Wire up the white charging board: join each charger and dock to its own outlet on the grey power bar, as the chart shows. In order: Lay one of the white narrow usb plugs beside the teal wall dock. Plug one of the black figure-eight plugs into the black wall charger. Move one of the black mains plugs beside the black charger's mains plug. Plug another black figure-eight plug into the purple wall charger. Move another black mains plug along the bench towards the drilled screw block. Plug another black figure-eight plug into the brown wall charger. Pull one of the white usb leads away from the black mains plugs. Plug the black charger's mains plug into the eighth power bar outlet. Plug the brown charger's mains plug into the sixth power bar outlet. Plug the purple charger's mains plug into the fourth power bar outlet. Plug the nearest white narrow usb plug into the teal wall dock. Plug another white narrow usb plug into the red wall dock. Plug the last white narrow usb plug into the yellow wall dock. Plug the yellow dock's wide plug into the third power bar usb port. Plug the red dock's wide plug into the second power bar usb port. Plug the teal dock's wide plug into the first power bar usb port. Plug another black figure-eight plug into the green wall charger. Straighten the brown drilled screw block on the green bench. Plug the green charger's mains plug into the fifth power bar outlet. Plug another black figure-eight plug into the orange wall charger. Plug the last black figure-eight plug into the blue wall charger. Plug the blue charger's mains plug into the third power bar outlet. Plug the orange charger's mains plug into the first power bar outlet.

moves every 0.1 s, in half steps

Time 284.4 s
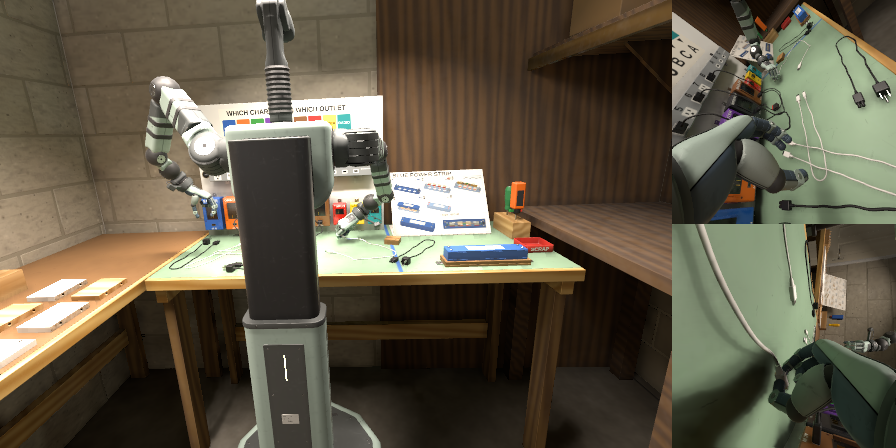C515 R503612601459582539427496432000t514530590i516547592m506537553r491536547e538520564 L374573566500600500407499463038t513486604i520435605m506435605r492466555e370465535

R477502473494464504500
R477502473494464504500
R475500473494466506500e502542490
R479502471494470506500e505536490
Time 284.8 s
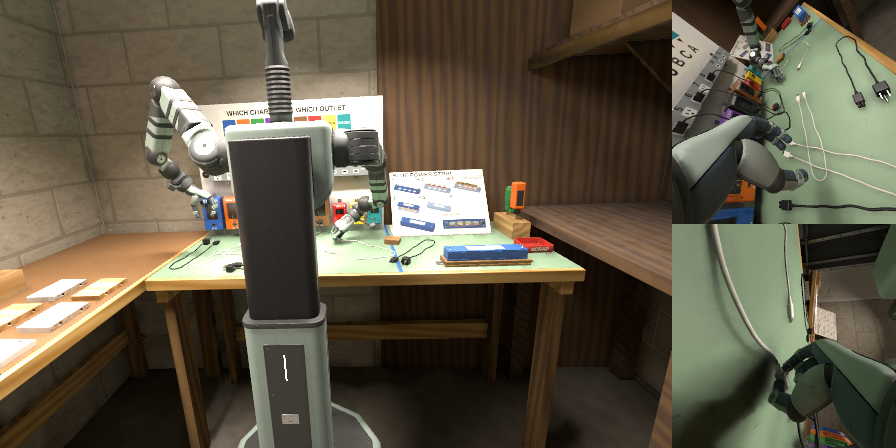C515 R497613596448582524446491416000t514530590i516547592m506537553r491536547e537529563 L374573566500600499407499463038t513486604i520435605m506435605r492466555e370465535

R488502467492484508500
R498506462486500509500
R502506460485508511500
R502506460484508509500
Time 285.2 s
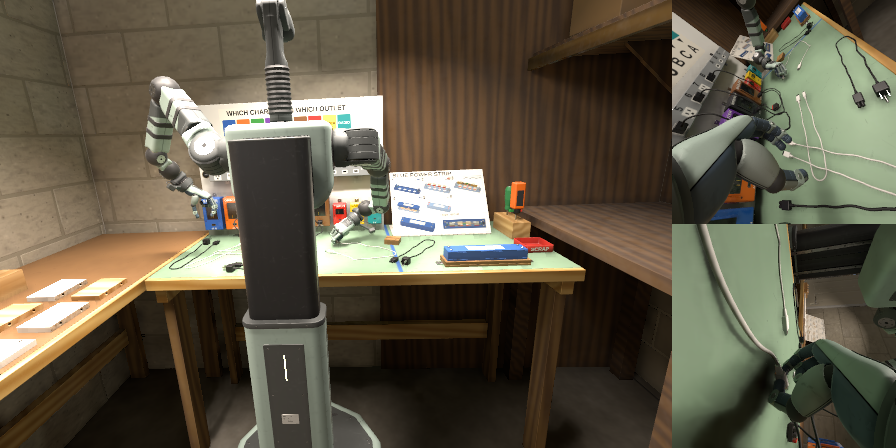C515 R496614588442580516448480417000t514530590i516547592m506537553r491536547e540533561 L374573566500600500407499463038t513486604i520435605m506435605r492466555e370465535

R501502474490506506500
R499498488
hold
hold
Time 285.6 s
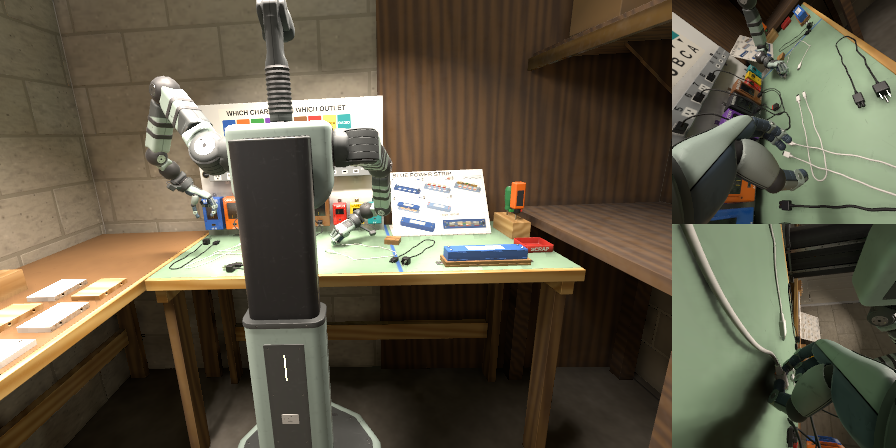C515 R496614586441580515447476419000t514530590i516547592m506537553r491536547e541533561 L374573566500600500407499463038t513486604i520435605m506435605r492466555e370465535

hold
hold
Rt506523485i506478480
R502498496
hold
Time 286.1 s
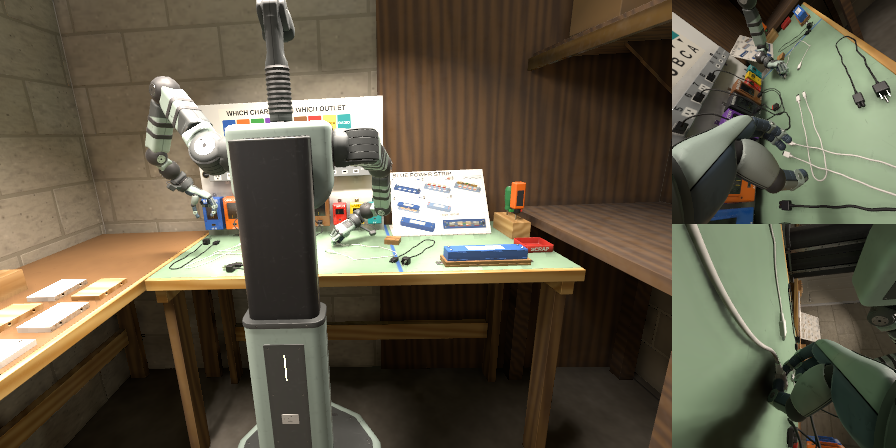C515 R496614586441580515447476419000t515530591i515547592m506537553r491536547e541533561 L374573566500600500407499463038t513486604i520435605m506435605r492466555e370465535

R500498496
hold
hold
Rt502513493i503487491
Rt500500499i500499500
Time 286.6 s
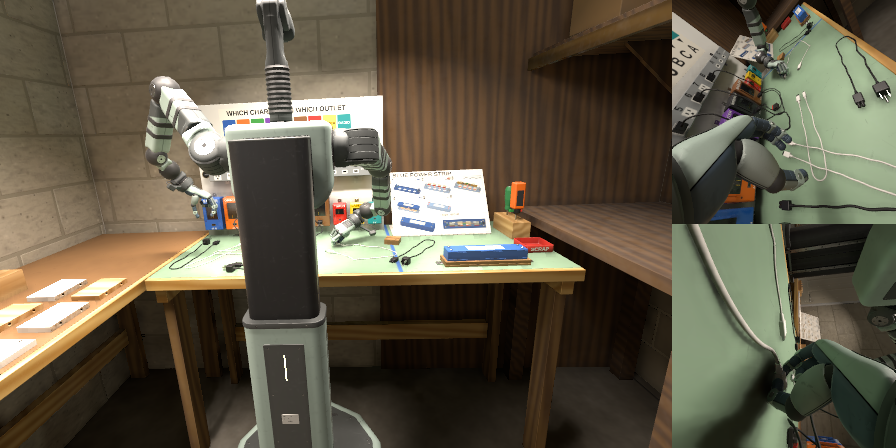C515 R496614586441580515447476419000t516530591i515547592m506537553r491536547e541533561 L374573566500600500407499463038t513486604i520435605m506435605r492466555e370465535

Rt500499500i500501500
Rt500499500
Rt500499500i500501499
Rt500499500i500501500
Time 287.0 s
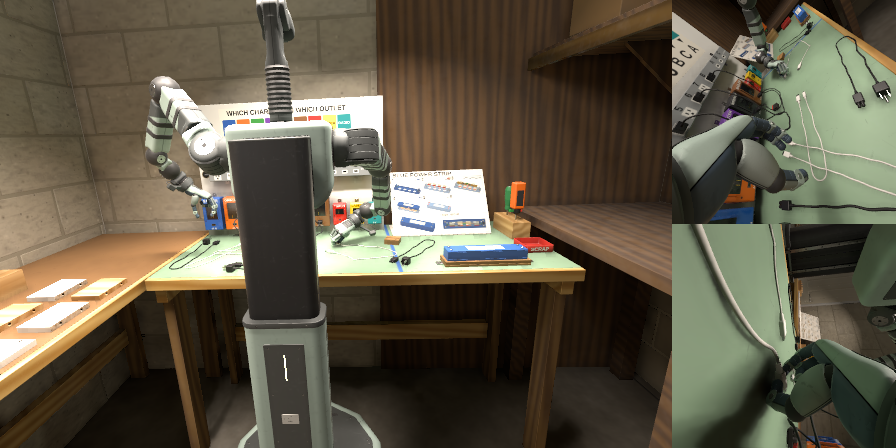C515 R496614586441580515447476419003t516528591i515548592m506537553r491536547e541533561 L374573566500600500407499463038t513486604i520435605m506435605r492466555e370465535

Rt500495500i499505500
Rt499491499i499510499m500499504r500499504
Rt499491500i499510499m500500505r500498505
Rt499495500m500500505r500498506
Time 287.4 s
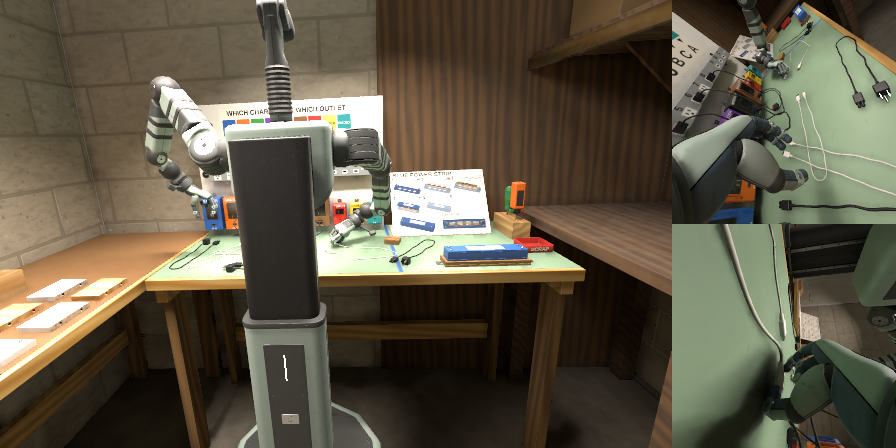C515 R496614586441580515447476419015t515519591i514558591m506537557r491534551e541533561 L374573566500600500407499463038t513486604i520435605m506435605r492466555e370465535

Rt499499500m500500505r500499504
Rm500500505r500500503
Rt500501500i500499500
Ri500499500
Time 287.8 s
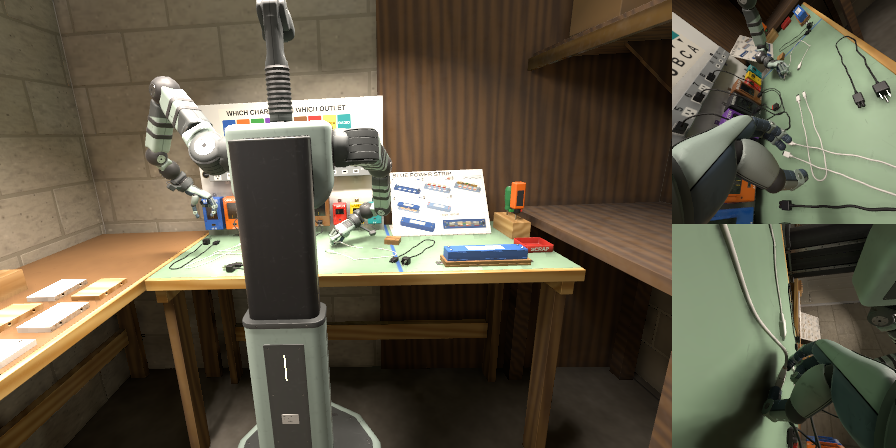C515 R496614586441580515447476419016t514519590i514559591m506537562r491534555e541533561 L374573566500600500407499463038t513486604i520435605m506435605r492466555e370465535

R502494496
R502482496
R500466498e504462508
R500452498e506446510
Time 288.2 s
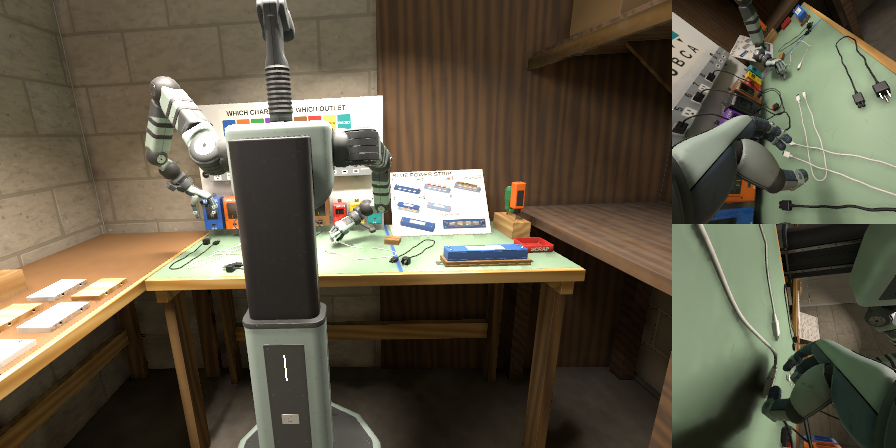C515 R496611586441580515447476419015t514520591i514558591m506537562r491534555e541529562 L374573566500600499407499463038t513486604i520435605m506435605r492466555e370465535

R502446496
R502448496
R500460496
hold
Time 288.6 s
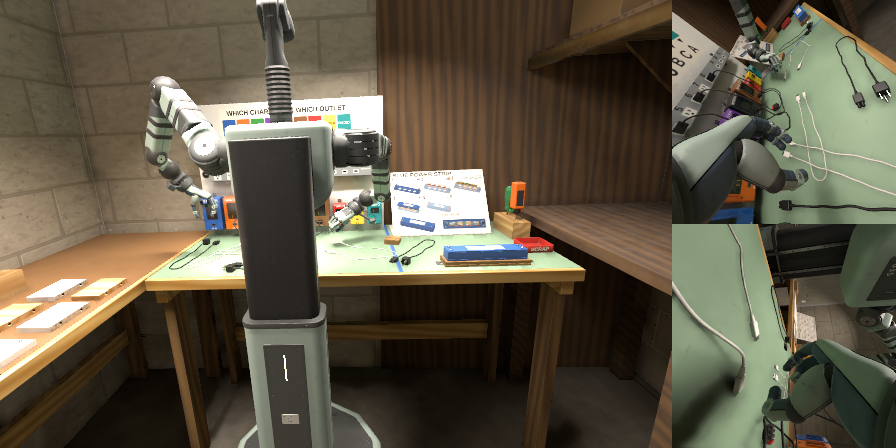C515 R496601586441580515447476419015t514520591i514558591m506537562r491534555e541518564 L374573566500600500407499463038t513486604i520435605m506435605r492466555e370465535

R502494496
hold
hold
R485482483498510498500t500501500i500499500
R472466469494520496500t500504499i501496499m500500499
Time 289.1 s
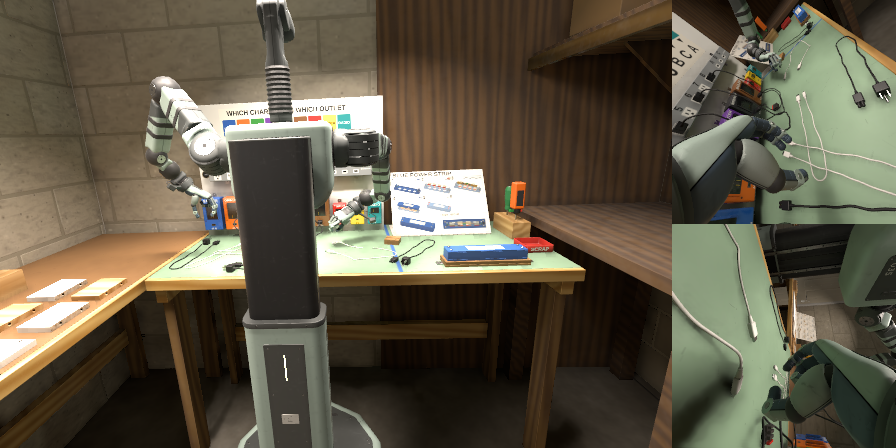C515 R496601586441580515447476419015t514520591i514558591m506537562r491534555e540515564 L374573566500600499407499463038t513486604i520435605m506435605r492466555e370465535

R481462471492528494500t500501500i500499500m499500500
R501470480492534494500
R521480489492536494500
R534486496490536497500i500501500
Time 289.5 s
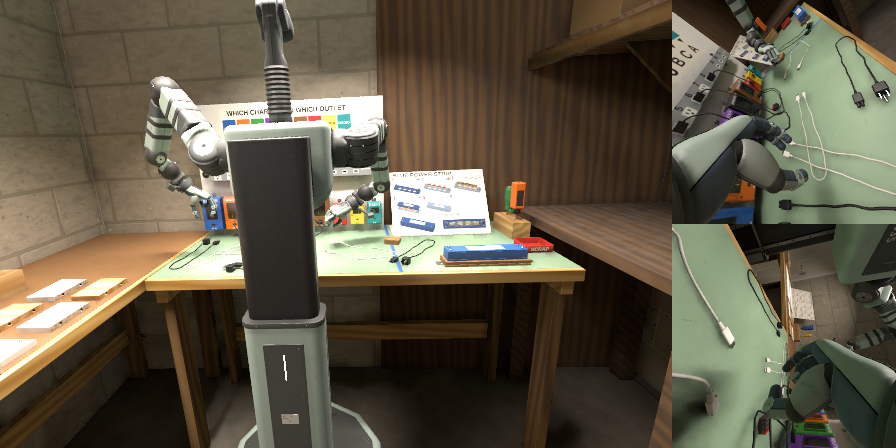C515 R494594581450583524427474436013t514521591i514557591m505537562r491534555e539501563 L374573566500600500407500463038t513486604i520435605m506435605r492466555e370465535

R542490502490536497500
R544492504490536497500
R548494508490538497500
R550496507490538499500
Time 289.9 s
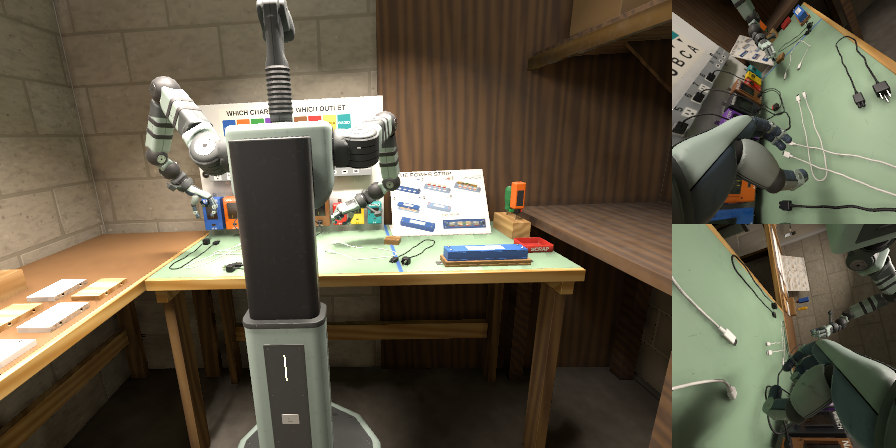C515 R503592583459586529413472460014t514521591i514558591m505537562r491534555e546497560 L374573566500600499407499463038t513486604i520435605m506435605r492466555e370466535

R548496508490536499500
R544496508490536498500
R537496510490536498500
R532496508488536501500
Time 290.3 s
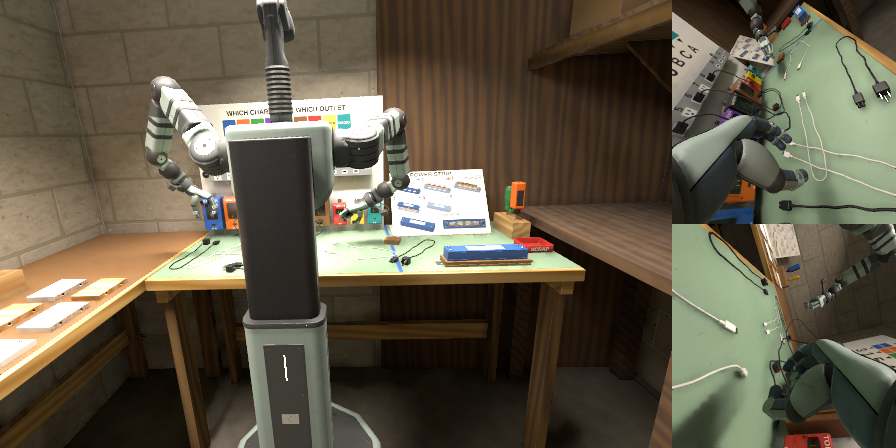C515 R512592585467589532406471483014t514521591i514558591m505537562r491534555e553495556 L374573566500600500407499463038t513486604i520435605m506435605r492466555e370466535

R526494507488536501500
R524492507490536500500
R520492505490536500500
R518492505490538502500
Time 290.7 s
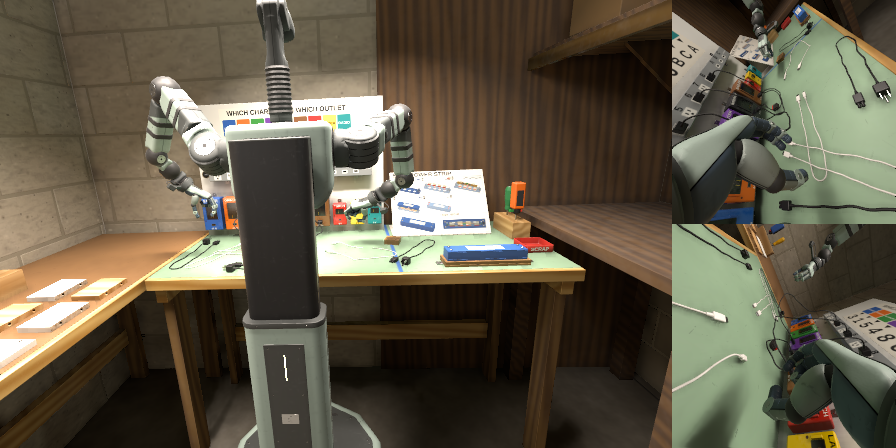C515 R518591587476591533406470514014t514521591i514558591m505537562r491534555e557492553 L374573566500600500407499463038t513486604i520435605m506435605r492466555e370466535

R514492503490538502500
R512492503490536502500
R510492503490536504500
R508490504490536504500
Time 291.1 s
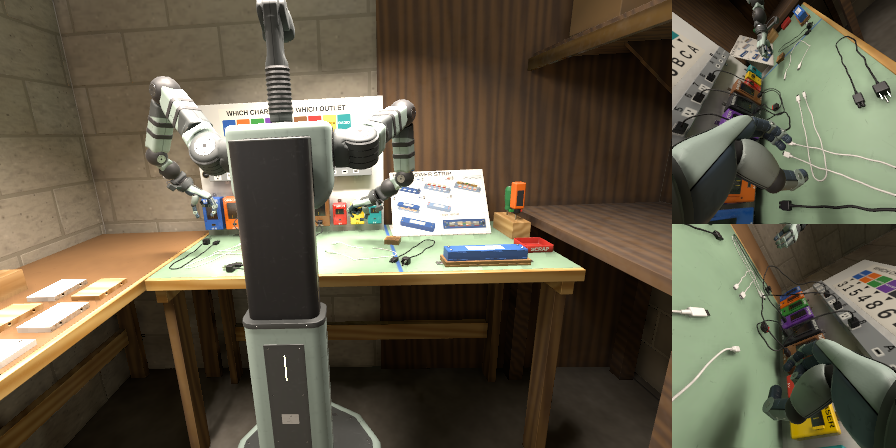C515 R521589588482593531414470540014t514521591i514558591m505537562r491534555e559489550 L374573566500600500407499463038t513486604i520435605m506435605r492466555e370466535

R506490504492536504500
R504490504492536504500
R502490504492536506500
R502490502492536506500
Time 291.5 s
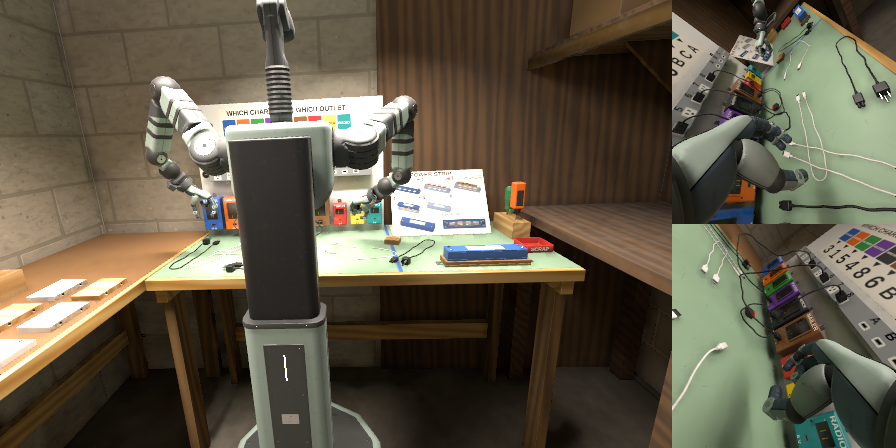C515 R522587589487595530428470563014t514521591i514558591m505537562r491534555e560487548 L374573566500600500407499463038t513486604i520435605m506435605r492466555e370466535

R500490502492538506500
R498490502492538506500
R496490502492536508500
R496488502492536508500
